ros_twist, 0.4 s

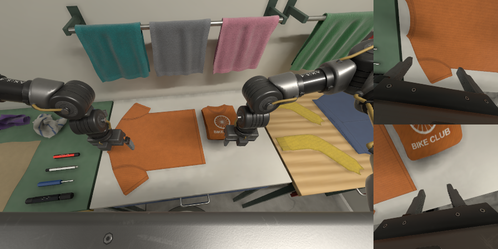R 426 -199 1000, 9 0 -100, 0 -100 0, 54. L 408 289 1000, 10 0 -100, 0 -100 0, 110. Base. Head 0 54. Camera 131 0 1557, 58 0 -82, 0 -100 0

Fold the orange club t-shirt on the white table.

right_twist: {linear: {x: 0.000, y: 0.000, z: 0.000}, angular: {x: 0.00, y: 0.00, z: 0.00}}
right_gripper: {position: 0.054}
left_twist: {linear: {x: 0.000, y: 0.000, z: 0.000}, angular: {x: 0.00, y: 0.00, z: 0.00}}
left_gripper: {position: 0.110}
cmd_vel: {linear: {x: -0.003, y: 0.000}, angular: {z: -0.001}}
head: {pan: 0.00, tilt: 0.00}
